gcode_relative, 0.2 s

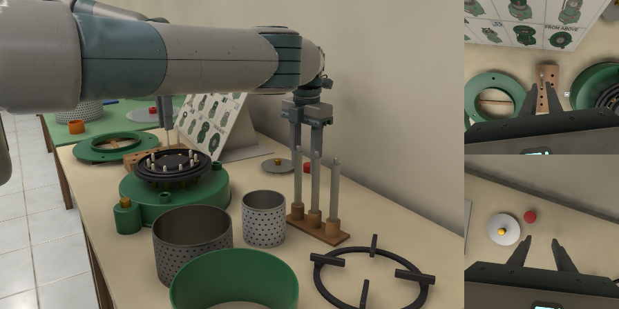R 776 -43 845, 0 0 -100, 0 -100 0, 54. L 586 326 913, 0 0 -100, 0 -100 0, 22. Base. Camera 58 -743 1274, 54 76 -37, 81 -59 -5

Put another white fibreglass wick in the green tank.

G4 P0
